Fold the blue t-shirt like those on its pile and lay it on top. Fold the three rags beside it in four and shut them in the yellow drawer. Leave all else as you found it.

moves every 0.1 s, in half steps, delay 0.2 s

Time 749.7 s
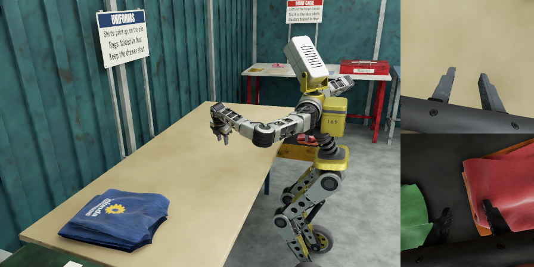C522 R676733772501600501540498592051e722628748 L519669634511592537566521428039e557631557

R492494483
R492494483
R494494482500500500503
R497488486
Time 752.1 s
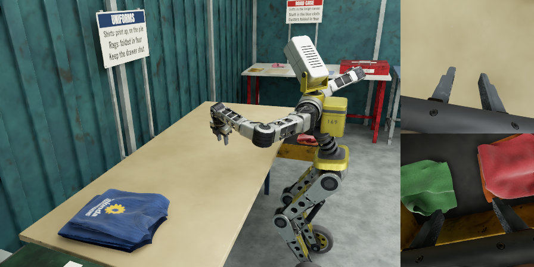C522 R678706760500600500540500592080e728611728 L519669634511592537566521428039e557631557

hold
R490506483490500499491
R481512466482502500483
R478514458478502500500
R478514456478502500492
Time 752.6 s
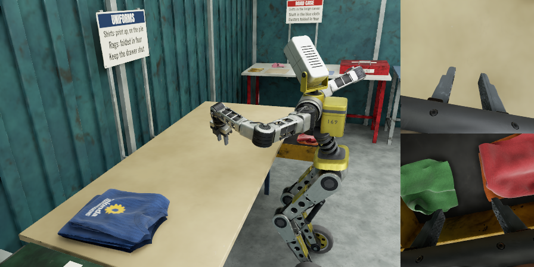C522 R676707758500600496540504591063e727611732 L519669634511592537566521428039e557631557

R478514456478502498500e489518533
R478514458478502498491
R476514458478502500500
R476514458480502500492
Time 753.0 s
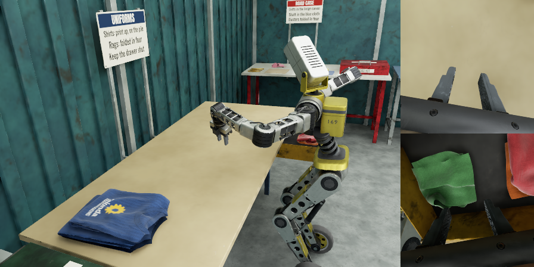C522 R671710749501598479542518589046e725615739 L519669634511592537566521428039e557631557

R478512458480504500500
R478512458478504498492
R478512458478502498500e481524536
R478512462480502500500e483526530
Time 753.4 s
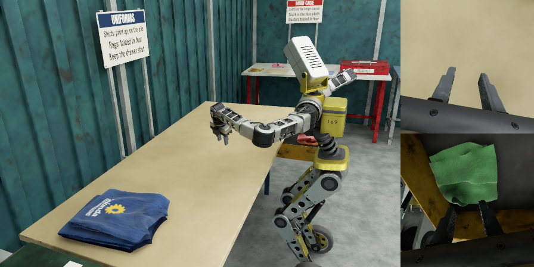C522 R666713739500593464544532584030e721618747 L519669634511592537566521428039e557631557

R487508475488502501500
R495502490496500500500
hold
hold
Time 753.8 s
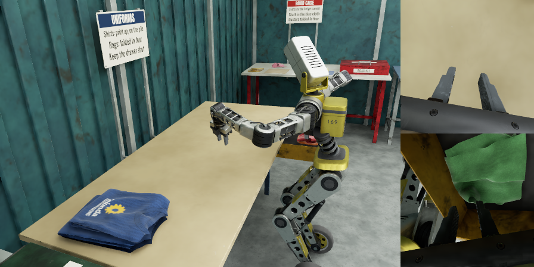C522 R663715733500589454545541579030e718621751 L519669634511592537566521428039e557631557

R498512500500500500492
R496522498500500500485
R494526497
R494526497500500500493
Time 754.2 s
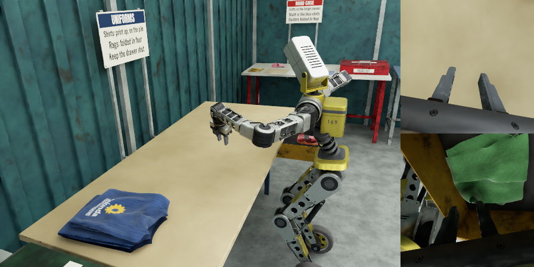C522 R662717733500589454545541579015e717622753 L519669634511592537566521428039e557631557

R494526497
R494526497500500502493
R494526497
R494526497
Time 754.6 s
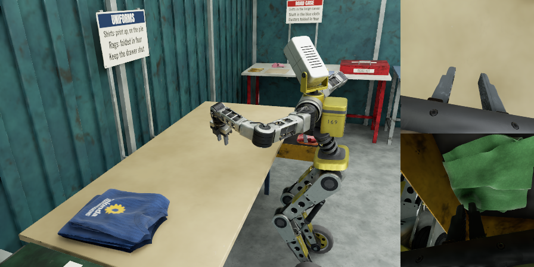C522 R661722732500588453545542579000e713624758 L519669634511592537566521428039e557631557

R496528498
R500528498e470504525
R502528498e467500527
R502530498e468504525
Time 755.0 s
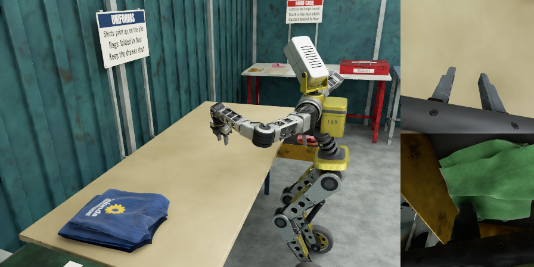C522 R660728731500588453544542579000e708626763 L519669634511592537566521428039e557631557

R504530498e470510521
R504528496e472510519
R507516487e481504512
R512504479
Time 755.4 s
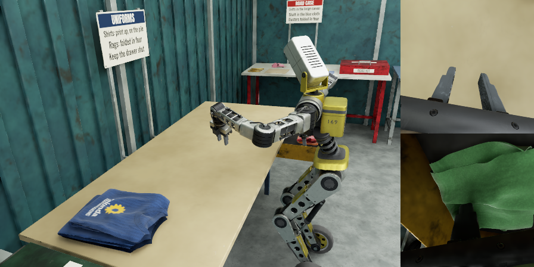C522 R661735731500588453544542579000e701628768 L519669634511592537566521428039e557631557

R513498473
R515498472
R515498472
R514500475
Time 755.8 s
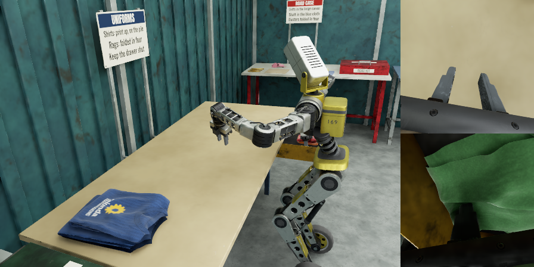C522 R663736726500589453544542579000e700628768 L519669634511592537566521428039e557631557

R516500474e492496505
R518498478
R518498478
R518498478
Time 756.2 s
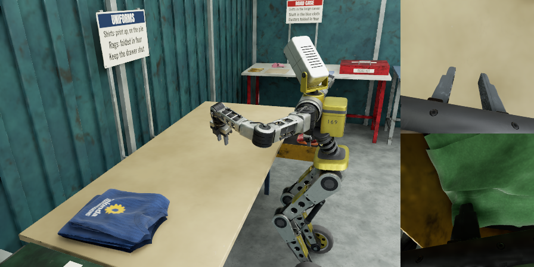C522 R666736720500589454544542579000e700627769 L519669634511592537566521428039e557631557

R518498478
R518498480e496496502
R511490491e500490498
R504480500
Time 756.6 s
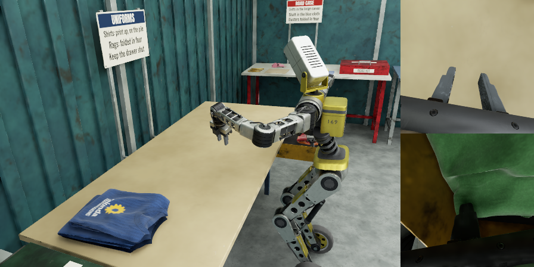C522 R670735716500589454544542579000e699626769 L519669634511592537566521428039e557631557

R503476506
R503476506
R501476506
R500476504
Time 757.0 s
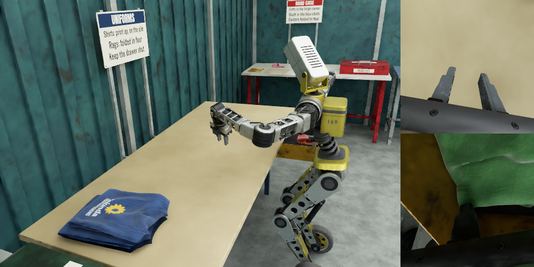C522 R671731716500589454544542579000e702621766 L519669634511592537566521428039e557631557

R501478506
R501478508500500500510
R497480514500500500507
R492484521500500500508
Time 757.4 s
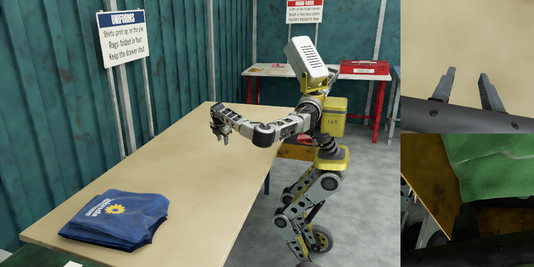C522 R671726717500589454544542579000e705616763 L519669634511592537566521428039e557631557

R490486523
R490486525500500500504
R490484525
R490484525500500500503
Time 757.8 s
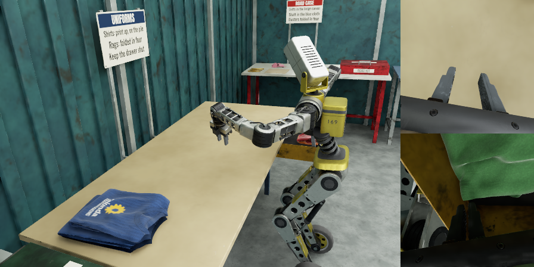C522 R670722721500589453544542579010e706613761 L519669634511592537566521428039e557631557

R490486523
R490486523500500500504
R490484523
R490484525500500500503
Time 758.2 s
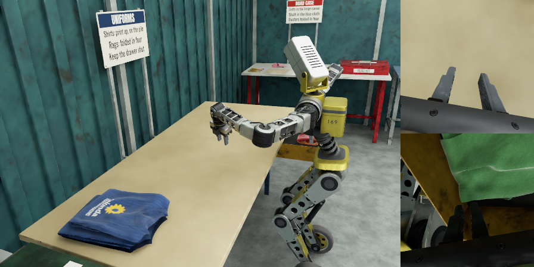C522 R668719727500589453544542579017e708610759 L519669634511592537566521428039e557631557

R490486525
R492488523
R495492515
hold
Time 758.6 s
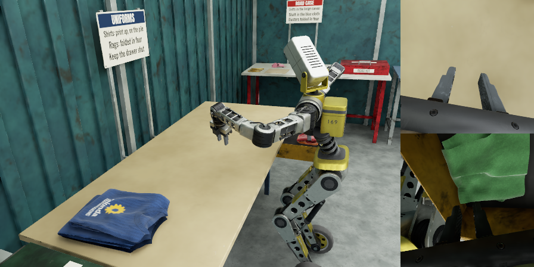C522 R666716732500589453544542579020e709609757 L519669634511592537566521428039e557631557

hold
hold
R503502512512498495500
R508506523523496490503e498496500
